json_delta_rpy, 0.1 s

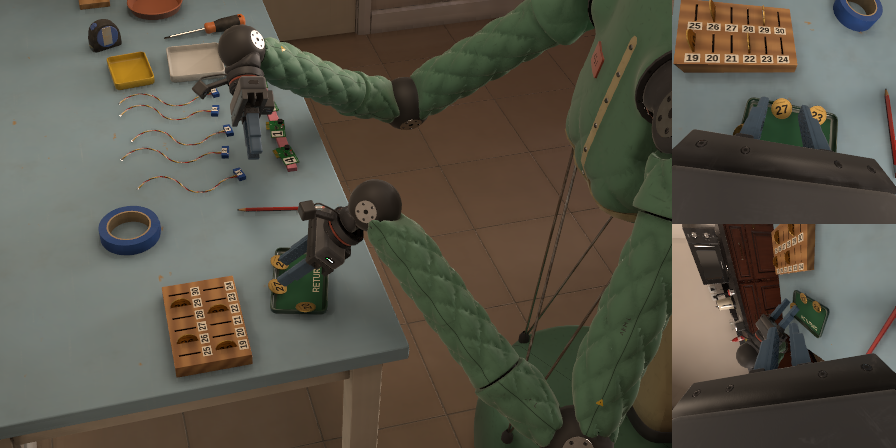R 777 11 178, -8 87 -48, 22 -45 -86, 16. L 729 195 57, 71 -6 -70, -9 -100 -1, 42. Camera 755 1420 1247, -7 -75 -66, -100 8 1

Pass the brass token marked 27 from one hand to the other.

{"left": {"position": {"x": 2.0, "y": -0.2, "z": -3.7}}}
